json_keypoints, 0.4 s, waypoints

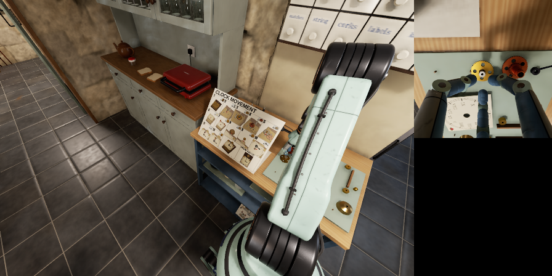R 122 -480 871, 0 1 -100, -41 -91 -1, 23, tips 0 -21 147, 16 9 146, -16 9 146. Base. Camera 32 160 1529, 51 -42 -75, -64 -77 0
{"arm": {"points": [122.2, -481.0, 991.0, 131.0, -460.5, 871.1, 113.4, -499.6, 870.8], "thumb": [0.0, -20.9, 146.5], "index": [16.4, 9.2, 146.0], "middle": [-16.1, 9.3, 145.9]}, "base": [0.0, 0.0, 0.000]}

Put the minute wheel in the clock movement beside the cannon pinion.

{"arm": {"points": [121.5, -480.3, 949.3, 131.0, -458.6, 829.4, 111.9, -500.1, 829.1], "thumb": [0.0, -20.7, 147.2], "index": [18.6, 10.2, 146.7], "middle": [-18.0, 10.2, 146.6]}, "base": [0.0, -0.1, 0.000]}
